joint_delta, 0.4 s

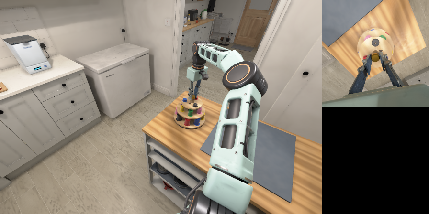R joints -137 -60 -127 53 -45 83 159, 631 -245 1073, -1 -1 -100, -31 95 0, 28. Torso joints 436. Base. Camera 3 115 1581, 73 -18 -65, -24 -97 0

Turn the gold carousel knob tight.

R505503503508498494493515 B500500500
